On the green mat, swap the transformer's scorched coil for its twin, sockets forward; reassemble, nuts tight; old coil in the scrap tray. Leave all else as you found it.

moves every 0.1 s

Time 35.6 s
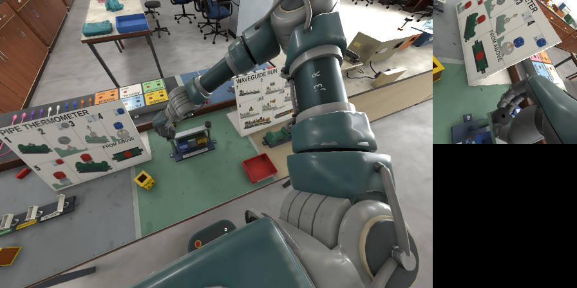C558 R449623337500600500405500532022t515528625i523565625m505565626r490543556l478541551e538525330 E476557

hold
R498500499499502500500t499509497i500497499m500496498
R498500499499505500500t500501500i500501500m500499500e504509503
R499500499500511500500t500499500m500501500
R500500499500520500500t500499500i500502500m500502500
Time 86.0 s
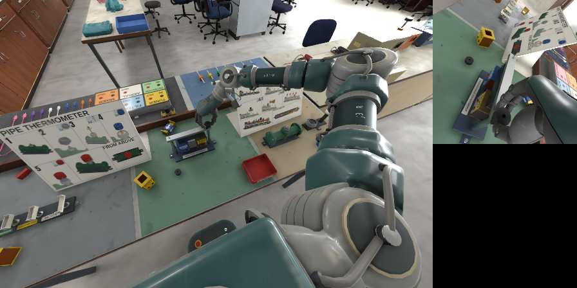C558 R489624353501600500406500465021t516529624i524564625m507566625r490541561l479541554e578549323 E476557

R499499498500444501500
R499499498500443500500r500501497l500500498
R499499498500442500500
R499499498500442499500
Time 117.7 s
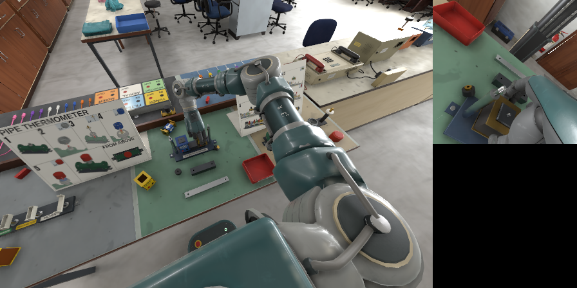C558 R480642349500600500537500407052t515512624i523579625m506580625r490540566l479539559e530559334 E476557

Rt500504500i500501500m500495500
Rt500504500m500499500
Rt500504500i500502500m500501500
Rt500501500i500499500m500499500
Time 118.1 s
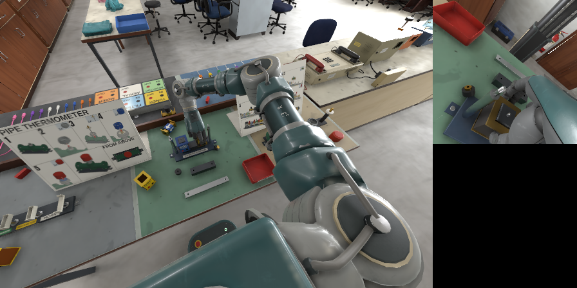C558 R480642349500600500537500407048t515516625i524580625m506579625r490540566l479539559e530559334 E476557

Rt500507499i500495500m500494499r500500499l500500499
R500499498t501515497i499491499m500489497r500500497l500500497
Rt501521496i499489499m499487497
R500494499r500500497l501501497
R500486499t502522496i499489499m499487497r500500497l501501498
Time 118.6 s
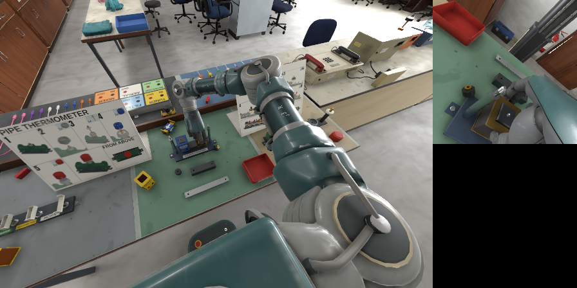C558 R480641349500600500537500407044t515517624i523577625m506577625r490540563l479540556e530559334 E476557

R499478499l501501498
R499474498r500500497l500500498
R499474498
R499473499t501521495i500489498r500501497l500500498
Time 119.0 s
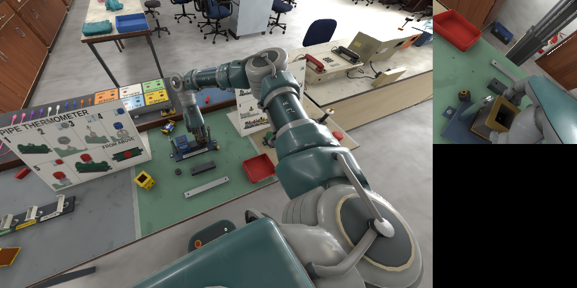C558 R480633349500600500537500407044t515518625i523577626m506577625r490540560l479540554e532554334 E476557

R500473499
R500473499
R500472498r499501498l500501499
R501466497e505481499
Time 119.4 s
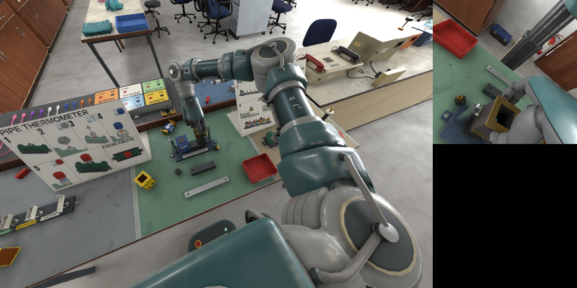C558 R480622349500600500537500407044t515517624i524576626m506576625r490541557l479541552e534549334 E476557

R508461494500503500500e513478499
R518457490500506500500e527476497
R530463484500510500500
R540475479500514500500
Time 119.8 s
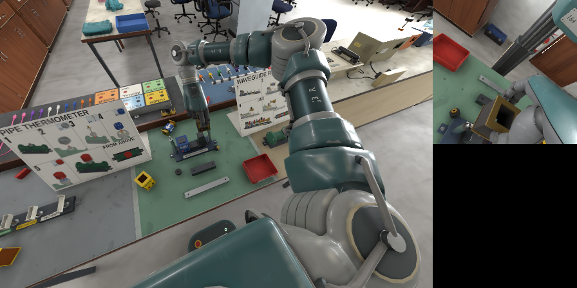C558 R487607346500600500530500405044t515517624i524576625m506576625r490542556l478541551e546540333 E476557

R547491475500516500500
R549503474500517500500
R548512474500517500500
R547518475499517499500
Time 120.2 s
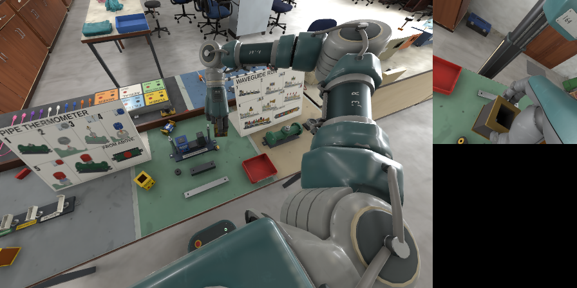C558 R506607337499600501507501400044t515517624i524576625m506576625r490542556l478541551e570540326 E476557

R546522476499516499500
R545524476499516500500
R545527476500515500500e548514465
R544529477500515500500
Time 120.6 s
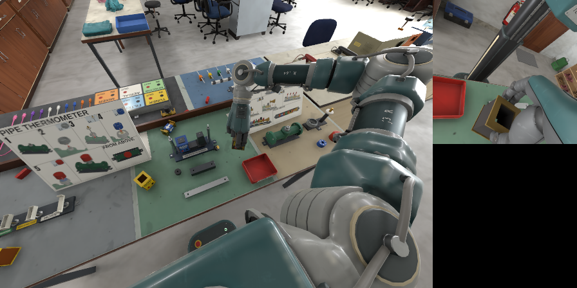C558 R524617328499600500485500401044t515517624i524576625m506576625r490542556l478541551e591546314 E476557

R542530478500515500500
R541532478500514499500
R538531479500513499500
R533529482500511500500
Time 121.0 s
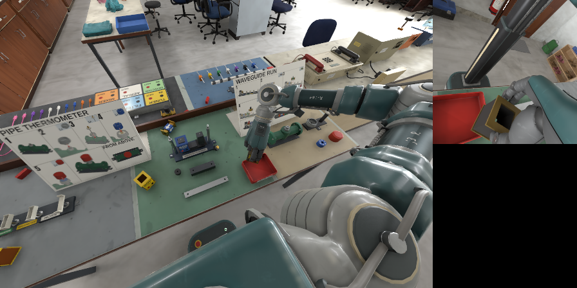C558 R541630320500600500466500406044t515517624i524576625m506576625r490542556l478541551e605552299 E476557

R525525486500509500500
R518521490500506500500
R510514494500504500500
R504506497
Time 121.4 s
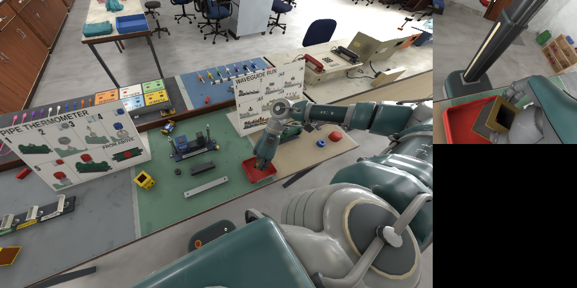C558 R549640316499600500457500410044t515517624i524576625m506576625r490542556l478541551e609555292 E476557

hold
hold
R499507501
R499517504
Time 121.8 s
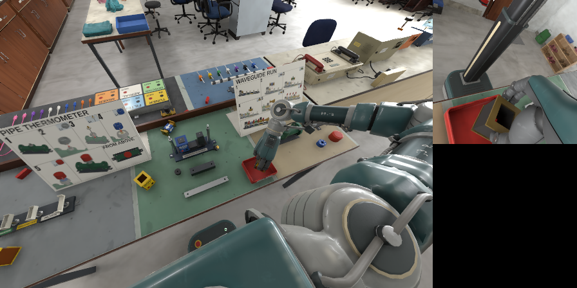C558 R549641316499600500456500410044t515517624i524576625m506576625r490542556l478541551e609555292 E476557

R499523503
R499521501
R499517498e494505507
R499512498e496505505
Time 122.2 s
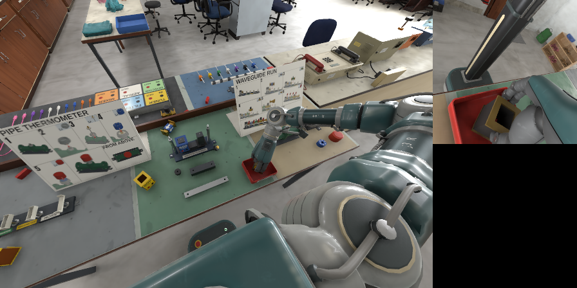C558 R549650317500600500456499410044t515517624i524576625m506576625r490542556l478541551e606556297 E476557

R499506499e498504502
R500501499
R500501499
hold
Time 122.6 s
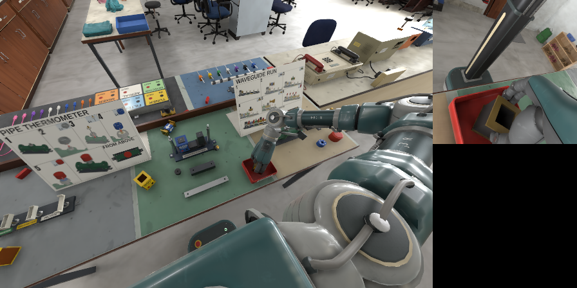C558 R549651317499600500456500410044t515517624i524576625m506576625r490542556l478541551e606557298 E476557

hold
Rt501511498i499495499m500494498
Rt500499500i500499500m500499500
R500500499i500501500m500501500
R500497499t500499500i500502500m500502500
R500488499t500499500i500502500m500502500
R499477499t500498500i500503500m500502500
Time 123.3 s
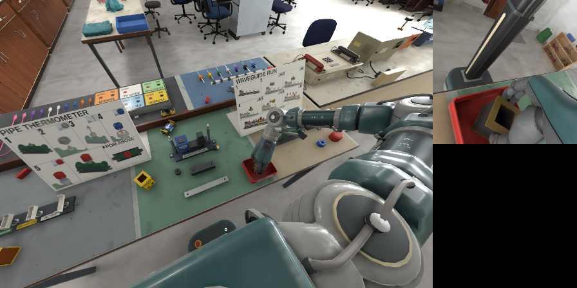C558 R549650317499600500456500410049t515514624i524578625m506579625r490542556l478541551e606556297 E476557

R494467499t500492500i500507500m500507500r500499503l500499502
R487461500t500488500i500510500m500511500r500499504l501497503
R475461503500501499500t500492500m500509500r501498504l500498505
R463463507500503499500r500499506l500500504
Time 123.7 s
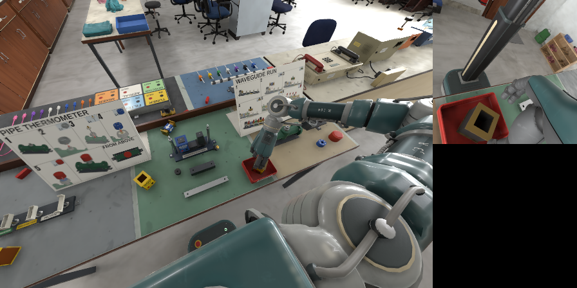C558 R544636318500600500456500410069t515504624i524588625m506589625r490540560l478539555e608555295 E476557

R454468508500503500500m500501500l501500503
R451472509500503500500l501500502
R449475509500503500500r500500502l500500502e475492531
R448478509500503501500l500500502e472490531
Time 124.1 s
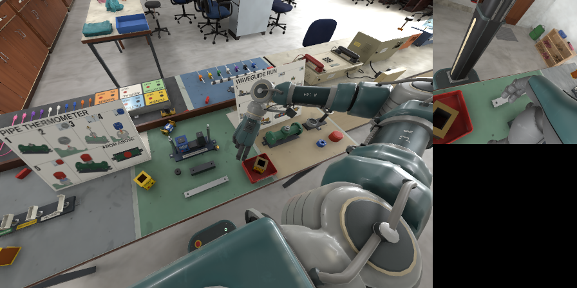C558 R525624322501600500452500412071t515504624i524589625m506590625r490540565l479539558e600553306 E476557

R448480508500503501500e469489531
R448481508500504500500r500501501
R447482509500504500500
R446483509500503501500
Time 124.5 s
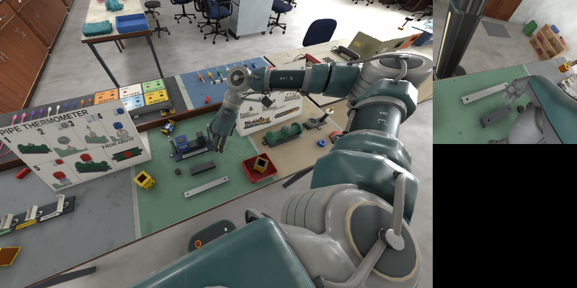C558 R505616326501600500448500415071t515504624i524589625m506590625r490540566l479539560e586548318 E476557

R446485509500503501500
R446485509500504501500
R446486509501504500500
R446487509501503500500
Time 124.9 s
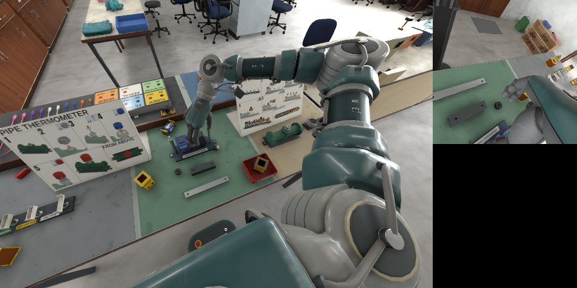C558 R483610330500600499444500417071t515504624i524589625m506590625r490540566l479539560e569545328 E476557

R446488509501503501500
R445489509500504501500
R445489509500504501500
R445490509500503500500e450495507
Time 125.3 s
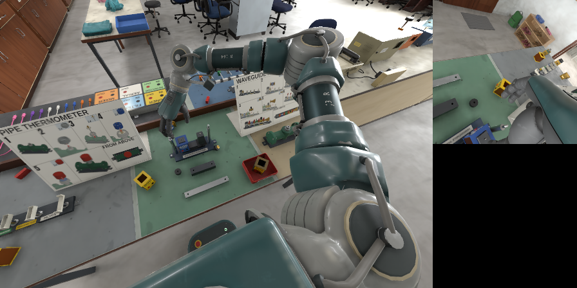C558 R461606334500600499440499420071t515504624i524589625m506590625r490540566l479539560e550544333 E476557

R446491509501503500500
R447492509501503500500
R451494508500503501500
R457497507500503501500
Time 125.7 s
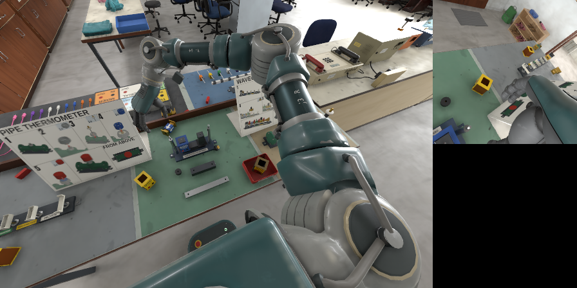C558 R441603338500600499437500422071t515504624i524589625m506590625r490540566l479539560e530543334 E476557

R467501505
R477503502501502500500
R488502501
hold
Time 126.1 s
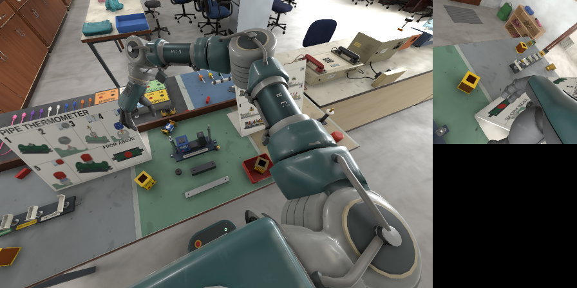C558 R430604340500600499435500424071t515504624i524589625m506590625r490540566l479539560e519545332 E476557

hold
R500500498
hold
hold
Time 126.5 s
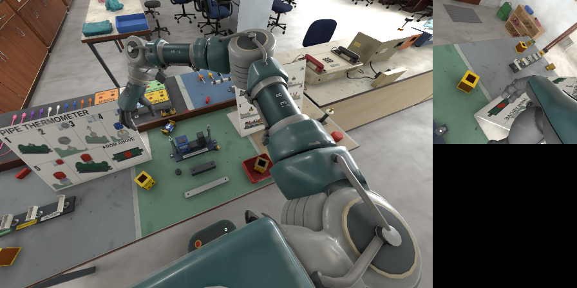C558 R430604340500600500435500424071t515504624i524589625m506590625r490540566l479539560e519545332 E476557

hold
B501504506
B503511517
B506520532
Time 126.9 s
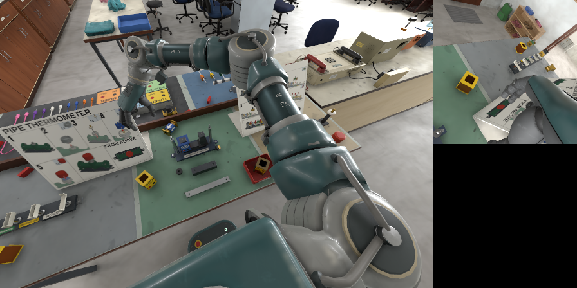C558 R430604340499600500435499424071t515504624i524589625m506590625r490540566l479539560e518545332 E476557

B508529545
B509536556
B510542565
B511546572
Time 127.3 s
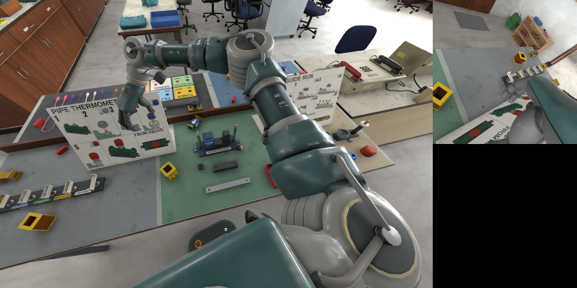C558 R429604339500600500435500424071t515504624i524589625m506590625r490540566l479539560e518545332 E476557

B512550578
B512552582
B512553583
B512552582
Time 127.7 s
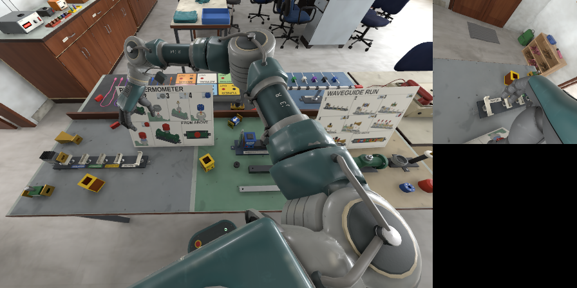C558 R430604339500600500435500424071t515504624i524589625m506590625r490540566l479539560e519545332 E476557

B512550579
B511547574
B510542566
B509536556
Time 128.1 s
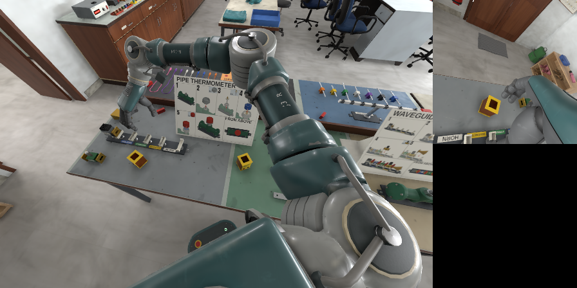C558 R431604340500600500435500424071t515504624i524589625m506590625r490540566l479539560e520545332 E476557

B507528545
B505521533
B503512520
hold
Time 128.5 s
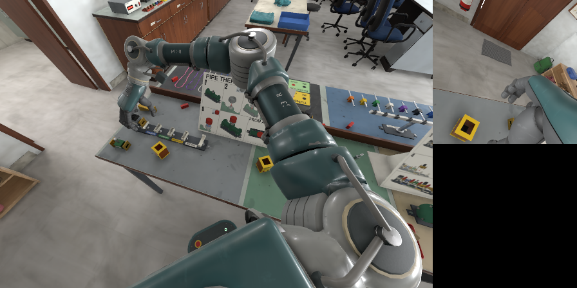C558 R431604340500600500435500424071t515504624i524589625m506590625r490540566l479539560e521545333 E476557

hold
hold
hold
hold
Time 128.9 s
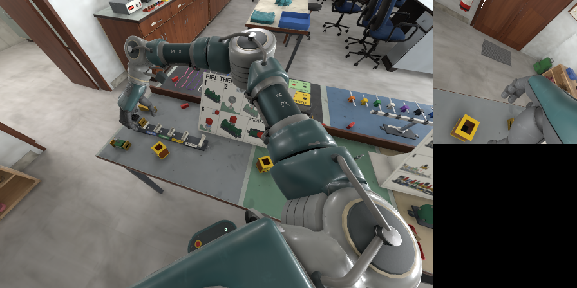C558 R430604340500600500435500424071t515504624i524589625m506590625r490540566l479539560e519545332 E476557

hold
hold
hold
hold
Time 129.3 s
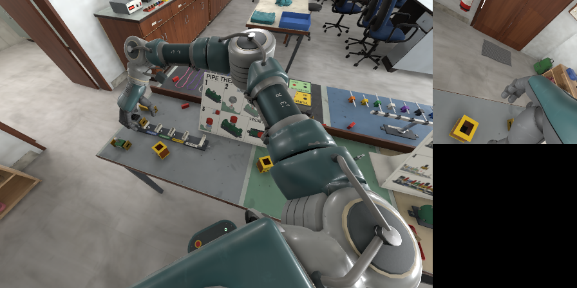C558 R430604340500600500435500424071t515504624i524589625m506590625r490540566l479539560e519545333 E476557

R500511497
R499525496
R499541495
R499549494
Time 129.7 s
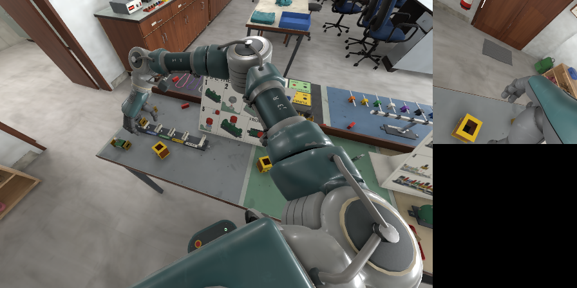C558 R430613339500600500435500424071t515504624i524589625m506590625r490540566l479539560e519550333 E476557

R500556494
R500558496
R500556498
R500551498
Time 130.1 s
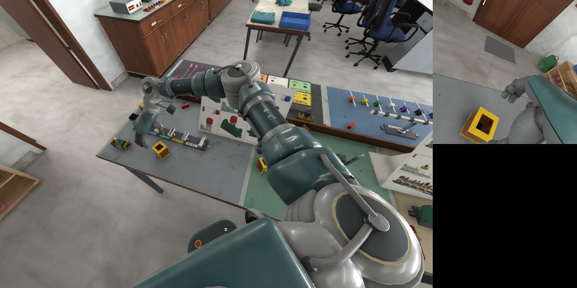C558 R430635338500600499435500424071t515504624i524589625m506590625r490540566l479539560e516562332 E476557

R500542498
R500533498
R500523498
R500516499
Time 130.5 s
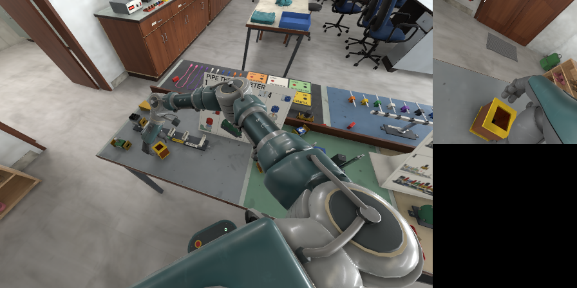C558 R430650338500600500435500424071t515504624i524589625m506590625r490540566l479539560e513571329 E476557

R500508499
hold
hold
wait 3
R500499499
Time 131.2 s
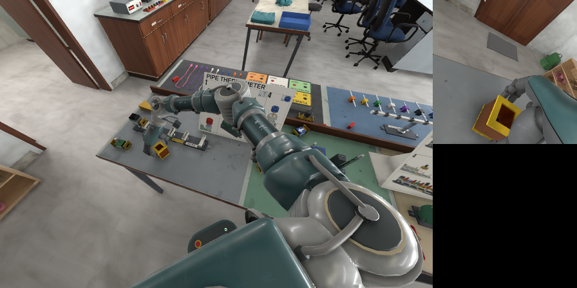C558 R430652338500600500435500424071t515504624i524589625m506590625r490540566l479539560e513573329 E476557

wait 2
R500500499t500506500i500495500m500495500
hold
Ri500495500m500495500
Rt500505500i500495500m500495500
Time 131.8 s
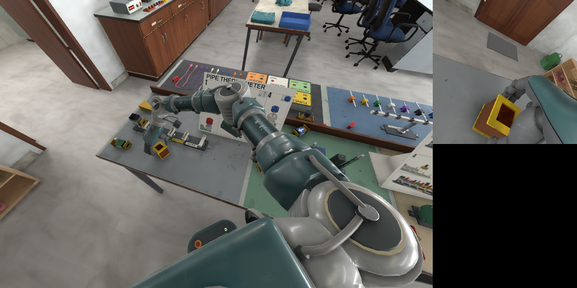C558 R431652338500600500435500424061t515509624i524584625m506585625r490540566l479539560e513573329 E476557

Rt500505500i500495500m500495500
Ri500495500m500495500
Rt500504500i500495500m500495500
Rt500504500i500500499m500499500
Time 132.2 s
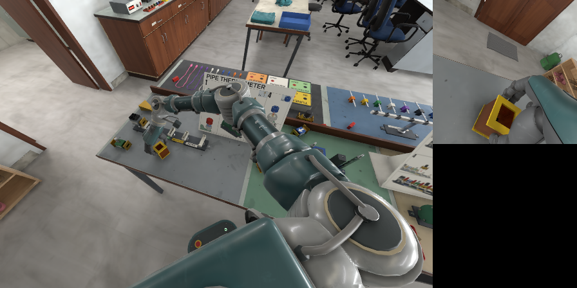C558 R431652338500600500435500424050t515514624i524579625m506579626r490540566l479539560e513573329 E476557

Rt500504500i500501500m500501500
Rt500499500i500499500m500499500
Rt501507499i500494500m500494499r500500498l500500499
Rt501515498i499490499m500490498r500500497l501500497
Rt502521496i499489498m500489497
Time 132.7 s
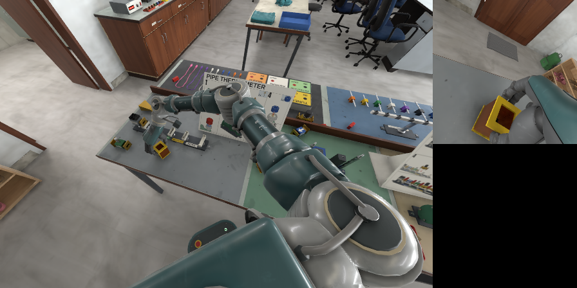C558 R431652338500600500435500424045t515517624i524577625m506577625r490540564l479539558e513573329 E476557

Rt501521496r500500497l501501497
R500495499t501522495i499489498m500489497r500500497l501500497
R500487498r500500497l500500498
R503477500500498500500r500500497l500500498
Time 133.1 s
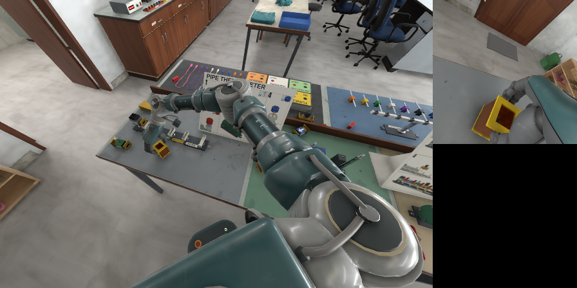C558 R431649338500600500435500424044t515517624i524576625m506577625r490540561l479539555e514572329 E476557

R510471501500493500500r500500497l500500498
R520466504500488500500
R527462505500483500500r500501498l500501498
R533459506500480500500
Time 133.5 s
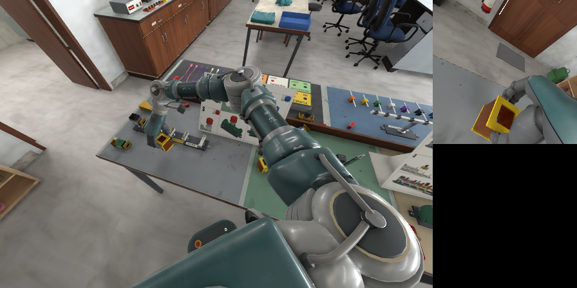C558 R439636340499600500450500414044t515517624i524576625m507577625r490541558l479540552e519564332 E476557

R535458507500478499500
R536459507500477499500r500501499l500501499
R536459507500476499500
R537460507500476500500
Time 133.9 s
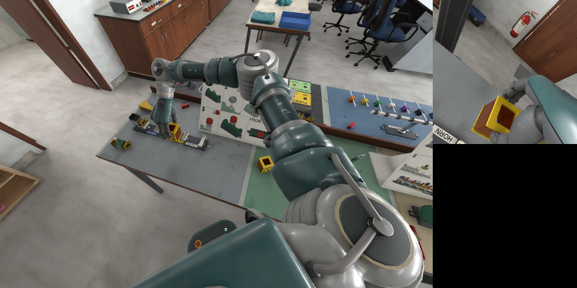C558 R454620344500600500480500402044t515517624i524576625m507577625r490542557l478541551e525555334 E476557

R538460508500476500500r499501499
R539461508500476499500
R538462508500475499500e510479500
R536466507500476499500e510478499
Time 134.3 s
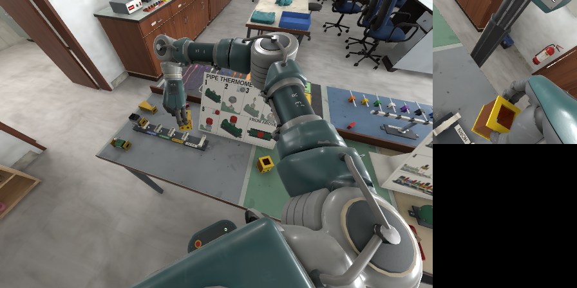C558 R469605348499600500513500401044t515517624i524576625m507577625r490542556l478541551e532547334 E476557

R534470507500478499500e510482499
R529478505500482499500e509486499
R522486504500486499500e506486498
R514493502500491499500e501490499
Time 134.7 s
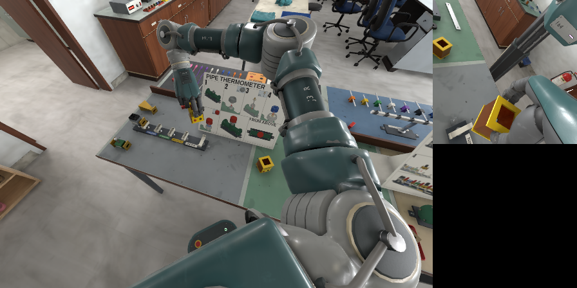C558 R480598350500600500536500407044t515517624i524576625m507577625r490542556l478541551e536540334 E476557

Re499494499
hold
hold
hold
hold
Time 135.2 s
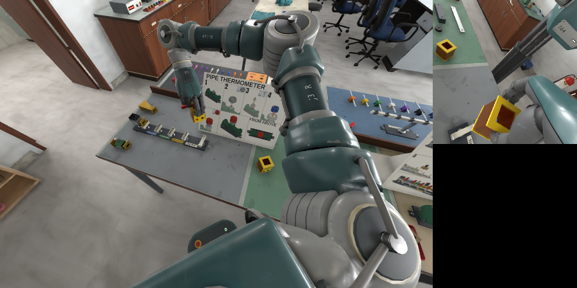C558 R481597351500600500537500407044t515517624i524576625m507577625r490542556l478541551e537538333 E476557

B499496494
R500499498500499500500 B496490483
B493481468
B490474455
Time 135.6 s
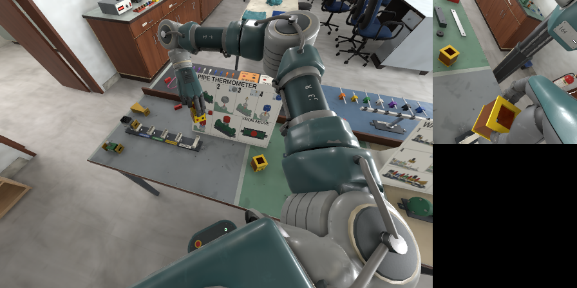C558 R482598351500600500538500408044t515517624i524576625m507577625r490542556l478541551e536538334 E476557

B488467444
B485462435
B483457427
B482454421
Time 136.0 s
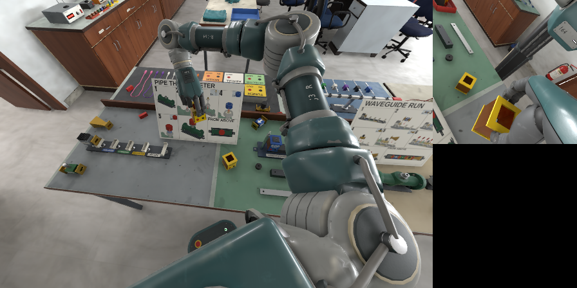C558 R481598351500600500538500408044t515517624i524576625m507577625r490542556l478541551e532538333 E476557

Rt503522496r500501499 B481453418
R499498498 B480453417
B480453418
B481455422
